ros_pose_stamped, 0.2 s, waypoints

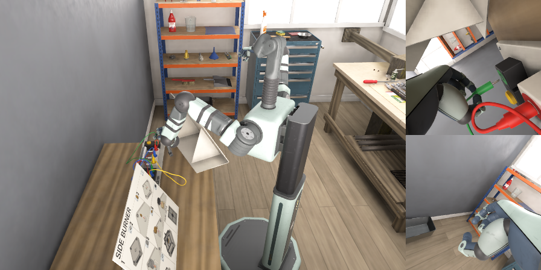R 492 -623 1180, 33 25 -91, 90 -37 22, 11, tips 15 23 91, 15 56 92, 5 37 62, -9 33 55. L 627 146 952, 92 19 -34, -23 97 -8, 0, tips 14 -30 90, 16 -44 92, 6 -38 53, -9 -37 47. Base. Camera -336 1129 1839, 46 -70 -55, -84 -54 -1
right_pose: {position: {x: 0.4915, y: -0.6230, z: 1.1805}, orientation: {x: -0.801, y: -0.561, z: -0.211, w: 0.009}}
right_gripper: {position: 0.0108}
right_thumb: {thumb_x: 0.0147, thumb_y: 0.0230, thumb_z: 0.0909}
right_index: {index_x: 0.0149, index_y: 0.0559, index_z: 0.0917}
right_middle: {middle_x: 0.0055, middle_y: 0.0368, middle_z: 0.0619}
right_ring: {ring_x: -0.0086, ring_y: 0.0335, ring_z: 0.0554}
left_pose: {position: {x: 0.6275, y: 0.1455, z: 0.9523}, orientation: {x: -0.119, y: 0.811, z: 0.032, w: 0.572}}
left_gripper: {position: 0.0000}
left_thumb: {thumb_x: 0.0144, thumb_y: -0.0295, thumb_z: 0.0902}
left_index: {index_x: 0.0158, index_y: -0.0441, index_z: 0.0918}
left_middle: {middle_x: 0.0056, middle_y: -0.0377, middle_z: 0.0529}
left_ring: {ring_x: -0.0088, ring_y: -0.0366, ring_z: 0.0466}
base: {forward: 0.0000, left: 0.0000, turn_left: 0.000}

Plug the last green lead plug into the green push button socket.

right_pose: {position: {x: 0.4914, y: -0.6230, z: 1.1806}, orientation: {x: -0.801, y: -0.561, z: -0.210, w: 0.009}}
right_gripper: {position: 0.0107}
right_thumb: {thumb_x: 0.0149, thumb_y: 0.0229, thumb_z: 0.0904}
right_index: {index_x: 0.0149, index_y: 0.0561, index_z: 0.0917}
right_middle: {middle_x: 0.0055, middle_y: 0.0370, middle_z: 0.0620}
right_ring: {ring_x: -0.0086, ring_y: 0.0335, ring_z: 0.0555}
left_pose: {position: {x: 0.6275, y: 0.1458, z: 0.9452}, orientation: {x: -0.120, y: 0.813, z: 0.031, w: 0.569}}
left_gripper: {position: 0.0004}
left_thumb: {thumb_x: 0.0156, thumb_y: -0.0358, thumb_z: 0.0878}
left_index: {index_x: 0.0170, index_y: -0.0382, index_z: 0.0881}
left_middle: {middle_x: 0.0056, middle_y: -0.0373, middle_z: 0.0533}
left_ring: {ring_x: -0.0087, ring_y: -0.0358, ring_z: 0.0472}
base: {forward: 0.0000, left: -0.0001, turn_left: 0.000}
